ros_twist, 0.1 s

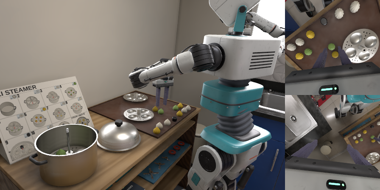R 300 -351 396, 0 0 -100, 34 94 0, 128. L 439 109 78, -1 1 -100, 2 100 1, 46. Base. Camera -519 868 558, 80 -51 -33, -52 -85 5

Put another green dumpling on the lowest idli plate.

right_twist: {linear: {x: 0.000, y: 0.000, z: 0.000}, angular: {x: 0.00, y: 0.00, z: 0.00}}
right_gripper: {position: 0.128}
left_twist: {linear: {x: 0.007, y: -0.014, z: -0.012}, angular: {x: 0.00, y: 0.00, z: 0.00}}
left_gripper: {position: 0.046}
cmd_vel: {linear: {x: 0.000, y: 0.000}, angular: {z: 0.00}}
